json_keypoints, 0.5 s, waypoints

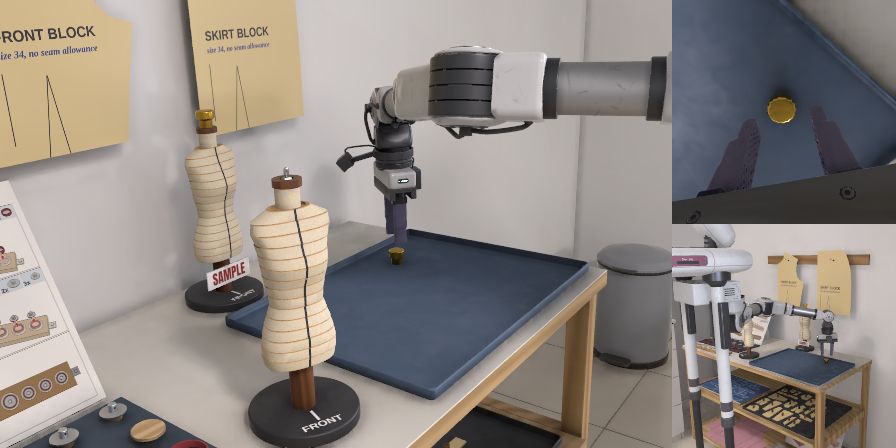R 861 1 823, 0 -1 -100, 87 -49 0, 44. Base. Camera 25 831 1213, 74 -61 -30, -65 -76 -5
{"arm": {"points": [861.2, 2.3, 943.5, 833.4, 17.0, 823.4, 888.8, -14.3, 823.6]}, "base": [0.0, 0.0, 0.000]}

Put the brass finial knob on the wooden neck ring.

{"arm": {"points": [859.5, 4.2, 908.7, 840.9, 13.7, 788.6, 878.0, -7.3, 788.8]}, "base": [-0.2, 0.0, 0.000]}
